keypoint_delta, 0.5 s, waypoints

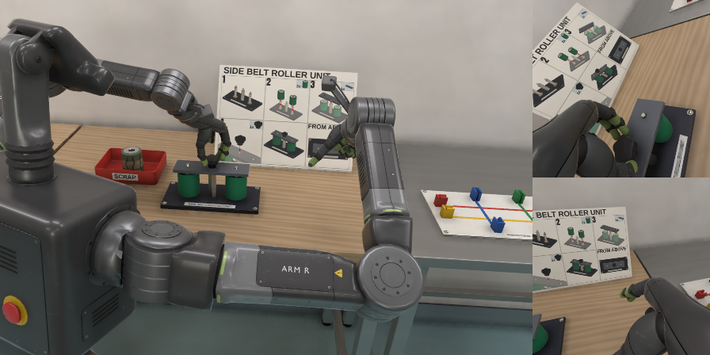R 155 441 903, -48 82 31, 55 0 84, 96, tips 15 -10 124, 23 102 126, 7 104 125, -10 41 66, -21 39 60. L -110 518 1004, 0 100 0, -68 0 -73, 36, tips 15 -21 124, 24 -72 125, 6 -73 125, -10 -42 57, -22 -41 52. Base. Camera 643, 2 49 87, 100 -5 0

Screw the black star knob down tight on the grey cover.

R500500500t500500500i500502499m500500501r500500499l500500500 L501500500554499499445499504t500496500i500505500m500505500r500502509l501502508 B500500500
